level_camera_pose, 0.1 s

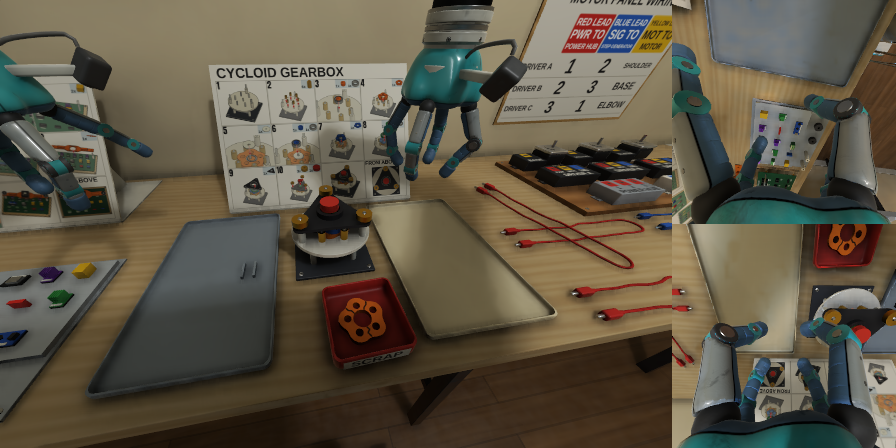R 119 126 298, -1 100 0, -81 -1 58, 51, tips 0 -32 123, 32 0 123, 0 32 123, -32 0 124. L -298 120 210, 0 100 0, 91 0 -42, 62, tips 0 37 123, 96 0 108, 0 -38 123, -95 0 110. Base. Head -10 38. Camera 292, 0 62 79, 100 0 0
R530531324499600500419499558051t500500500i500500500m500500500r500500500 L426530302500600500591500458062t500500500i500500500m500500500r500500500 B500500500 E500500

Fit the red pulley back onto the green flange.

R541529324500600500419500558051 L426530302499600500591500458062r498500498
